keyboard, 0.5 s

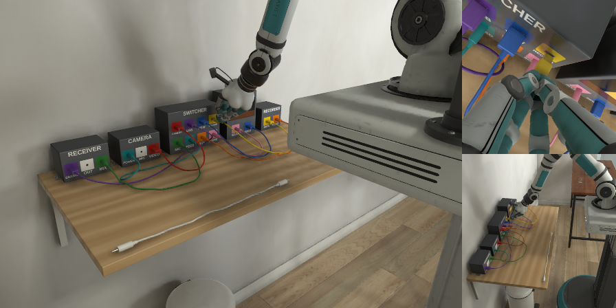R -22 308 1073, -45 76 47, 87 24 43, 2, tips 0 -9 150, 3 -1 149, 5 8 151, -4 6 151, -7 -3 151. Base. Camera 1336, 0 38 93, 100 -1 0

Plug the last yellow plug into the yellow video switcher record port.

> a2 f1 w3 k1 j2 z57
